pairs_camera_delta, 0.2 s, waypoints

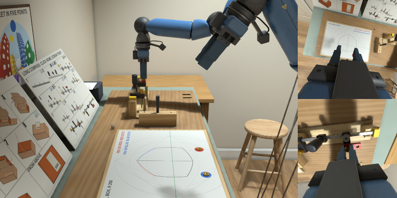R -25 -107 1393, 1 95 33, -5 -32 94, 14. L 137 -95 759, -58 76 28, 2 -32 95, 40. Base. Camera 475, -1 -95 -32

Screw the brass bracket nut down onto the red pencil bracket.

R: position x=-1 y=+0 z=+0 rotation rx=+0.3 ry=+51.4 rz=+17.8 grip=-14 | L: position x=+0 y=+0 z=+0 rotation rx=+0.0 ry=+0.1 rz=+0.2 | base forward=+0 left=+0 turn_left=+0.0
